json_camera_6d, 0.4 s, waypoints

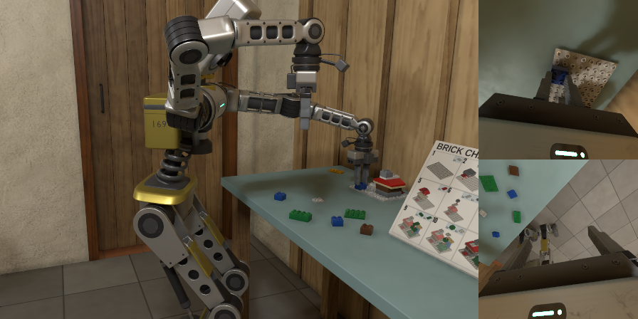R 158 -94 1072, 0 97 23, -13 23 -97, 110. L 462 82 1672, 0 97 23, 91 -9 40, 25. Base. Camera 497, 1 -97 -23
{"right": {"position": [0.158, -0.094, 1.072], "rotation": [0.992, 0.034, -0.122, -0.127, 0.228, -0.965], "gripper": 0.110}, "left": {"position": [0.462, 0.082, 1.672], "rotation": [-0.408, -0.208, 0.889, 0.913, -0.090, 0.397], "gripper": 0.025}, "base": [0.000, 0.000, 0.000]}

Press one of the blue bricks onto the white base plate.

{"right": {"position": [0.161, -0.094, 1.072], "rotation": [0.992, 0.037, -0.121, -0.127, 0.228, -0.965], "gripper": 0.110}, "left": {"position": [0.462, 0.081, 1.672], "rotation": [-0.408, -0.215, 0.888, 0.913, -0.084, 0.399], "gripper": 0.040}, "base": [0.000, 0.000, 0.000]}
